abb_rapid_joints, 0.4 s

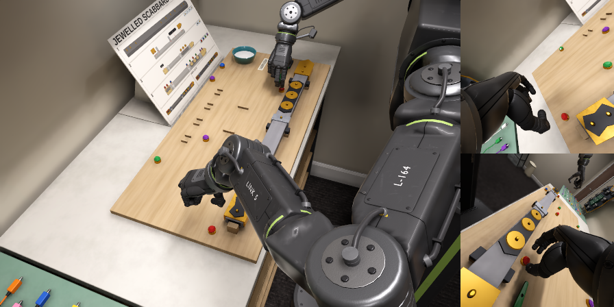R joints 66 69 -93 98 118 -53 -81, 421 -279 56, 0 0 -100, -1 100 0, 28, tips 13 19 104, 20 60 105, 5 59 105, -8 34 55, -18 33 50. L joints 74 82 -96 131 38 -55 67, 431 297 128, 0 0 -100, -100 0 0, 22, tips 14 -15 90, 13 -64 91, 5 -36 62, -8 -34 55, -17 -33 50. Torso joints 733. Base. Camera 190 703 744, 28 -64 -71, -93 -37 -3
T_ROB_R: MoveAbsJ [65.7,69.5,-92.6,97.7,118.0,-53.1,-80.9], vmax, fine, tool0;
T_ROB_R: g_MoveTo 28.1;
T_ROB_R: Set_thumb [12.6,18.9,104.3];
T_ROB_R: Set_index [19.6,59.7,105.3];
T_ROB_R: Set_middle [5.1,59.4,105.0];
T_ROB_R: Set_ring [-8.2,33.7,55.2];
T_ROB_R: Set_little [-18.3,33.0,50.3];
T_ROB_L: MoveAbsJ [73.6,82.3,-96.3,131.1,38.2,-54.7,66.6], vmax, fine, tool0;
T_ROB_L: g_MoveTo 22.2;
T_ROB_L: Set_thumb [13.7,-15.3,90.4];
T_ROB_L: Set_index [13.4,-63.7,91.2];
T_ROB_L: Set_middle [5.4,-36.5,62.2];
T_ROB_L: Set_ring [-8.0,-34.0,55.1];
T_ROB_L: Set_little [-17.5,-33.2,49.7];
Set_torso [733.1];
Set_base [0.0,0.0,0.0];

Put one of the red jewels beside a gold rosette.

T_ROB_R: MoveAbsJ [62.5,67.5,-92.7,94.5,118.3,-50.8,-83.9], vmax, fine, tool0;
T_ROB_R: g_MoveTo 19.7;
T_ROB_R: Set_thumb [12.6,23.9,104.3];
T_ROB_R: Set_index [19.6,54.7,105.3];
T_ROB_R: Set_middle [5.1,54.4,105.0];
T_ROB_R: Set_ring [-8.3,33.7,55.4];
T_ROB_R: Set_little [-18.2,33.0,50.5];
T_ROB_L: Set_thumb [13.2,-14.9,90.3];
T_ROB_L: Set_index [13.6,-63.5,92.0];
T_ROB_L: Set_middle [5.4,-36.5,62.4];
T_ROB_L: Set_little [-17.8,-33.7,49.2];
Set_base [0.0,0.1,0.0];
